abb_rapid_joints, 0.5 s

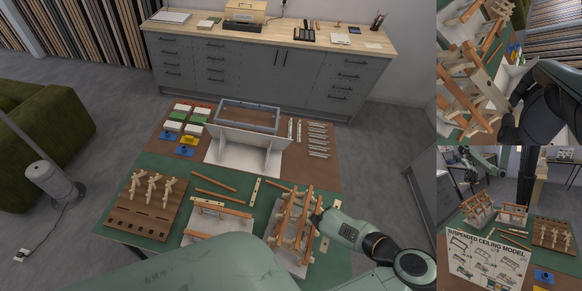R joints -4 6 125 57 -113 -109, 463 196 289, 49 40 -78, -66 75 -3, 4, tips 22 39 129, 24 71 130, 8 54 76, -14 51 68. Torso joints 841. Base. Head 72 50. Camera 54 74 948, 20 61 -76, 95 -31 0
MoveAbsJ [-3.5,6.5,125.0,56.8,-113.3,-109.4], vmax, fine, tool0;
g_MoveTo 4.2;
Set_thumb [22.4,39.2,128.8];
Set_index [24.3,71.5,130.4];
Set_middle [8.0,53.5,75.8];
Set_ring [-13.5,51.3,68.0];
Set_torso [841.3];
Set_base [0.0,0.0,0.0];
Set_head [71.7,49.8];

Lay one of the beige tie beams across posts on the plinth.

MoveAbsJ [-17.7,-2.1,129.4,51.9,-112.4,-105.0], vmax, fine, tool0;
g_MoveTo 0.0;
Set_thumb [23.0,44.0,126.7];
Set_index [25.1,67.0,128.2];
Set_middle [8.0,53.5,75.7];
Set_ring [-13.5,51.2,68.6];
Set_base [-0.1,0.0,0.0];
Set_head [71.6,49.8];
